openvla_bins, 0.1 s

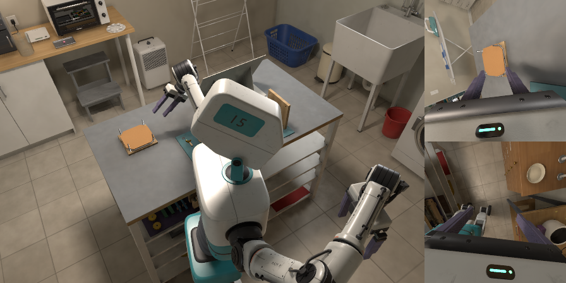R 417 272 962, 4 70 71, 19 70 -69, 128. L -277 -154 1727, -65 66 38, 64 21 74, 61. Base. Camera 2132, -4 -70 -72

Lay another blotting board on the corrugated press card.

128 128 128 128 128 128 255 149 126 126 134 135 122 61 128 128 128
